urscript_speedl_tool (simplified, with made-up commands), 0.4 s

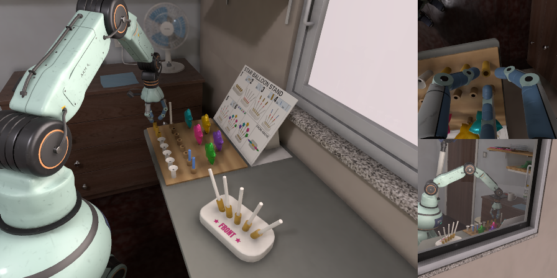R -226 577 1027, 0 100 0, 33 0 94, 30, tips 0 -23 147, 20 11 146, -20 12 147. Base. Camera 652, 2 56 83, 100 -3 0

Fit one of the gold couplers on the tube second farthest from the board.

speedl(in_tool([-0.001, -0.002, 0.074, -0.01, -0.01, 0.03]), a=5)
rq_move(201)
set_thumb([0.000, 0.000, 0.000])
set_index([0.000, 0.000, 0.000])
set_middle([0.000, 0.000, 0.000])
set_base([0.000, 0.000, 0.000])
